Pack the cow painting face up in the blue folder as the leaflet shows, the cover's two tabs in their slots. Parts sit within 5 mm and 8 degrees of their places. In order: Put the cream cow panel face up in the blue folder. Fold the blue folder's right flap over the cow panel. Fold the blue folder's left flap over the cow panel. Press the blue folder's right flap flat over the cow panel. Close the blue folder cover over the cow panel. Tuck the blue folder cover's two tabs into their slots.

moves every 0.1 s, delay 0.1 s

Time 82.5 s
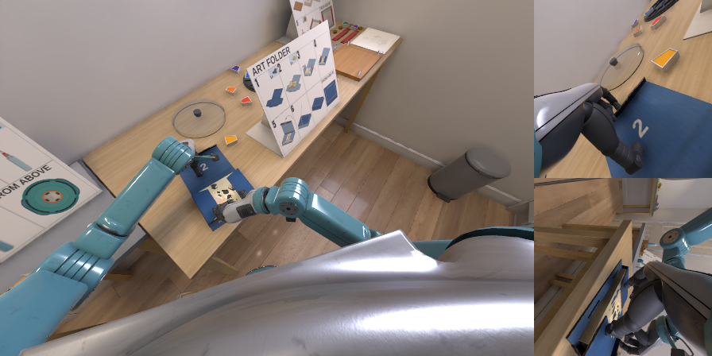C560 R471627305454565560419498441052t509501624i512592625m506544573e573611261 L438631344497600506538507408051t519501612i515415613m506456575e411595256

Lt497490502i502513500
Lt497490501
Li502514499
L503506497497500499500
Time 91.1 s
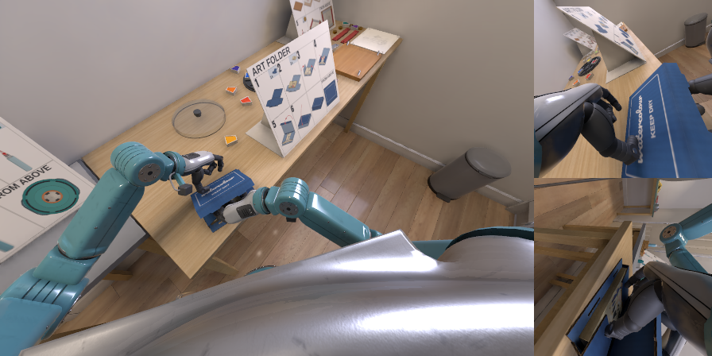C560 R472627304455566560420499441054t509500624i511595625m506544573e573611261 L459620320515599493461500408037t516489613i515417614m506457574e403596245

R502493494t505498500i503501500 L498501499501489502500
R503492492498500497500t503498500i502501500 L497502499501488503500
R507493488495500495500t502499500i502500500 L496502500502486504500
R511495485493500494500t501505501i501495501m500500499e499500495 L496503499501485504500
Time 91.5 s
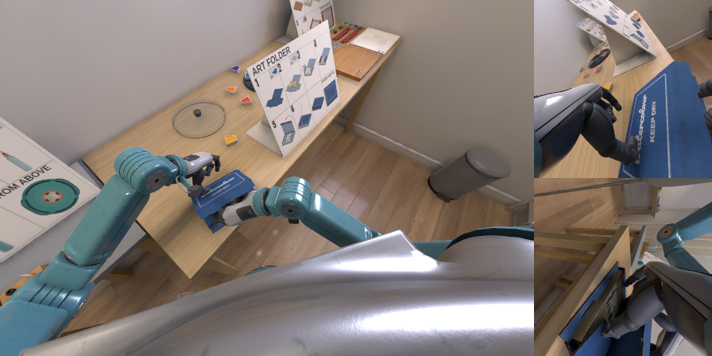C560 R473624301457569559420501440058t514497624i514596625m506544574e573611261 L458620320512599497476500403037t515489613i515417614m506457574e405597244

R513499483492500495500t501508501i501492501m500500497 L498505498501484505500t500502501
R512503484492500495500t500499500i500501500m500500501 L498507498500484505500
R511506486492500494500t500496499m500500501 L498509497497483505500
R508509489494500495500 L498511497494484505500
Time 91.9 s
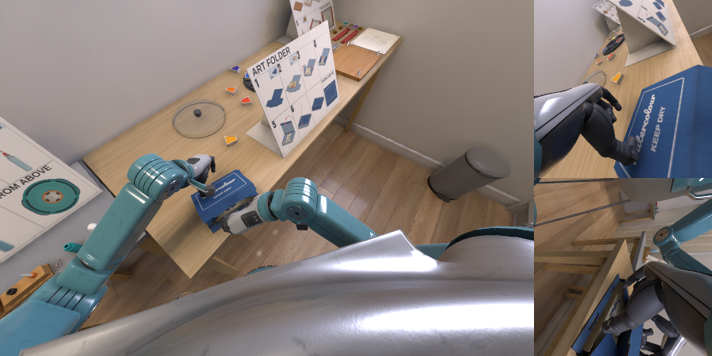C560 R478624294463578551420500440053t515501625i515593626m506544573e574611259 L457622320506600499499499400037t514489613i515417614m506457574e409600243

R505511493 L498512497492486505500
R502512498499500499500 L499513498490491503500t501501500
R500510501 L500514498489497501500
R499507502 L502512499490502500500
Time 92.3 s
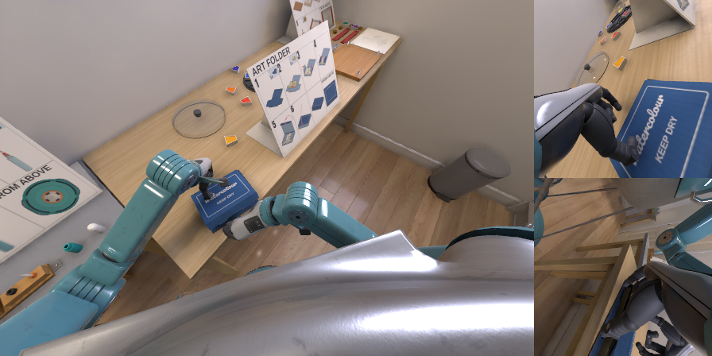C560 R480629292465581548420501441057t515497624i515595626m506544574e575611257 L456626318502599487516487402037t514489613i515417614m506457574e415602247

R498505503 L503510499493507499500t501501501
R498503503 L503507499496507499500
L501504499498504500500
hold
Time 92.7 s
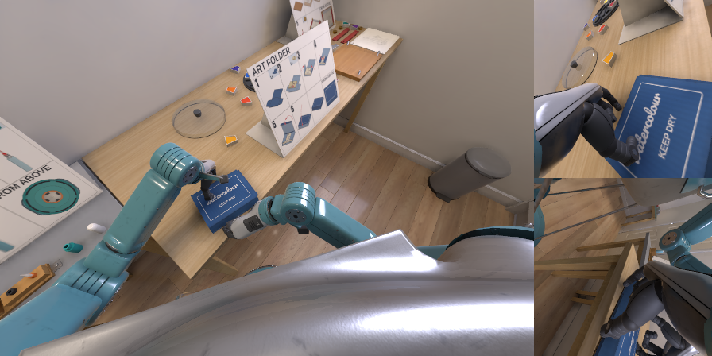C560 R480631292465581547420501440058t515497624i515596626m506544574e575611258 L457629318502598478509478403037t515489613i515417614m506457574e417601250

Lt502501501
L500503499
hold
hold
R500500499
hold
R500500499
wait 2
R499500501 L502503498500502500500
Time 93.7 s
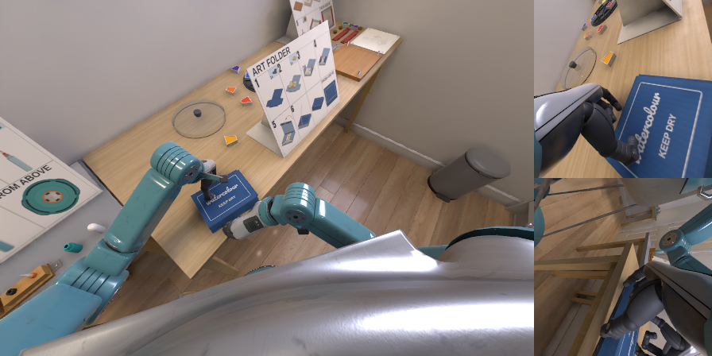C560 R480631292465581548420501440058t515497624i515596626m506544574e575611258 L457629318501597478509478403037t515489613i515417614m506457574e417601250

R497500503 L503503497500504500500
R496500504 L503503497500504500500
R496499504 L502503497501503500500
R496498505t499501500
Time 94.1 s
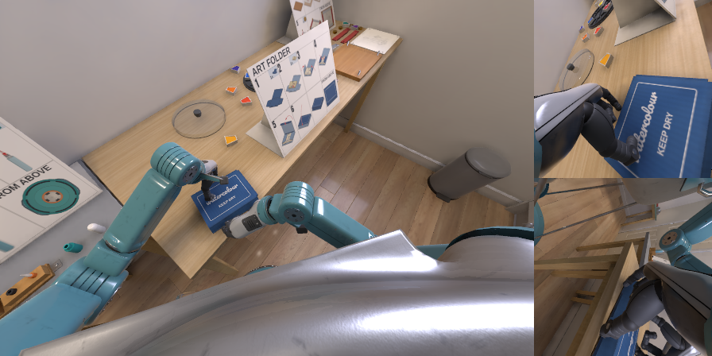C560 R479631293465581547420501440058t516497624i515596626m506544574e574611258 L458629317500597477505477403037t515489613i515417614m506457574e416600250

R496497506 L501503498500501500500
R496497506t497501500i499500500 L501504498
R496497506t496501500i498500500 Lt501501501
R496497506t495502500 L501505497
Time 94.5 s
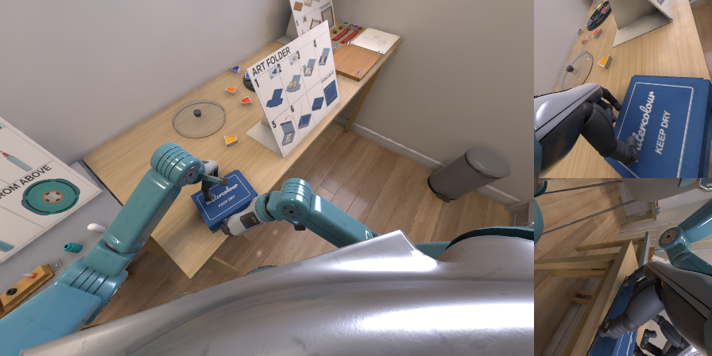C560 R478630294466581547420501440058t518497624i517596626m506544574e573611260 L458628317500597477503477403036t514489613i515417614m506457574e416600250

R496497506
R496497505t494502500i497500499e494501500
R497498505 L501506498
R498501504
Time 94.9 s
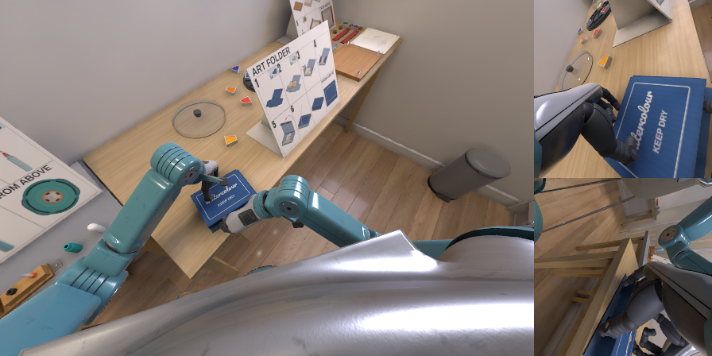C560 R477630296466581547420501440058t517497624i516596626m506544574e571611261 L458628317500597477503477403037t514488613i515417614m506457574e416600250

R498503503t494502500 L501507498t503502501i500501500
R500502501t494502500i497499500
R501501499t494502500 L500506498
R502500498 L500505499
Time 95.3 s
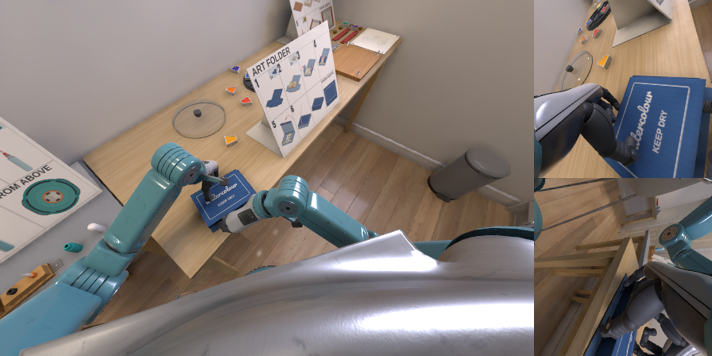C560 R476630296466581547420501440058t515497624i514596625m506544574e571611261 L458629317500597477503477403037t513488612i515417614m506457574e416601250

R502499497 L500504499
Ri500499500 L500504499i500501500
R500499500t497502500
Ri501499501 Lt503501501
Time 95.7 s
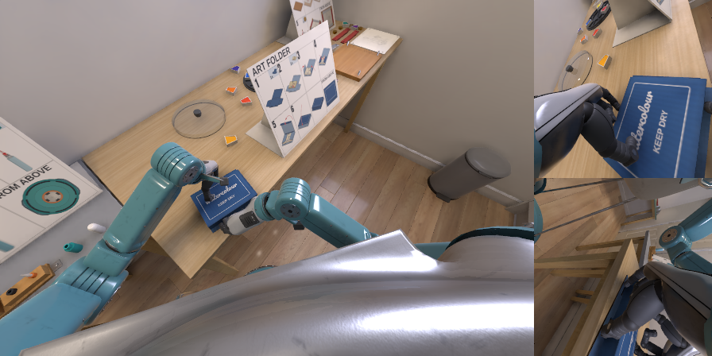C560 R477630295466581547420501441058t514497624i513596625m506544574e572611259 L458628317500597477503477403037t514489612i515417614m506457574e416600250

hold
Rt497502500
Rt497502500i501499500
L500505499t503500501
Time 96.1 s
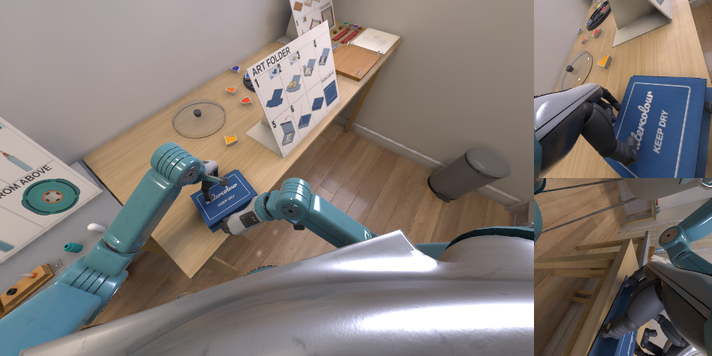C560 R477630295465581547420500441058t514498624i514596626m506544574e572611259 L458628317500597477503477403037t514489612i515417614m506457574e416600250

R500499501t498502500 L500507499
R500498502500499500500i501499500 L500508499
R500497502 L500510499
R499497502 L500510499
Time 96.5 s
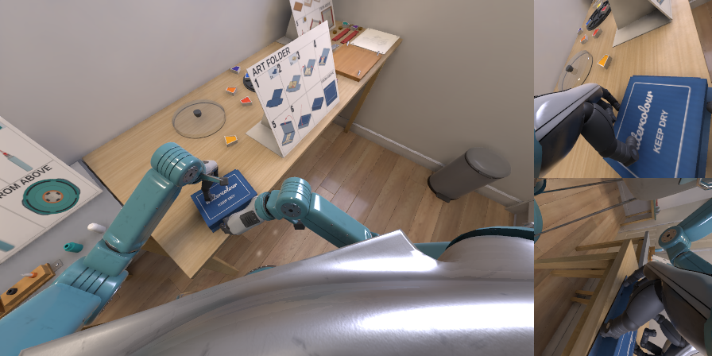C560 R478630295465581547420500440057t516498624i516596625m506544574e572611260 L458629317500597477503477403037t514489612i515417614m506457574e416601250

R499496501 L500511498501499500500i500501501
R498496502t495502500i499498500
R497496503t494502500i498498500 Lt503499502
R497497504 Li500501500
